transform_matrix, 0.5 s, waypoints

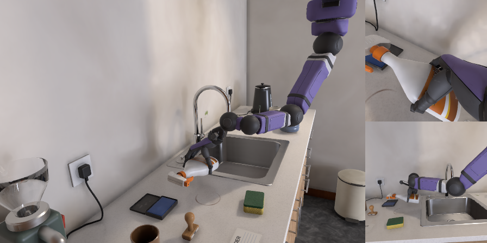R 518 -427 79, 29 -2 -96, -5 -100 1, 93, tips 15 -13 121, 21 103 119, 4 96 123, -13 101 119, -28 102 97. Base. Camera 1363 15 562, -83 -48 -28, -48 87 -7
matrix: 0.957 -0.049 0.286 0.518 -0.043 -0.999 -0.025 -0.427 0.287 0.011 -0.958 0.079; gripper: 0.093; thumb: 0.015 -0.013 0.121; index: 0.021 0.103 0.119; middle: 0.004 0.096 0.123; ring: -0.013 0.101 0.119; little: -0.028 0.102 0.097
base: 0.000 0.000 0.000

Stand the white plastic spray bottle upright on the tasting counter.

matrix: 0.957 -0.048 0.287 0.518 -0.043 -0.999 -0.022 -0.427 0.287 0.009 -0.958 0.081; gripper: 0.083; thumb: 0.014 0.015 0.122; index: 0.020 0.075 0.123; middle: 0.005 0.078 0.123; ring: -0.013 0.096 0.120; little: -0.028 0.101 0.098
base: -0.001 -0.107 0.002
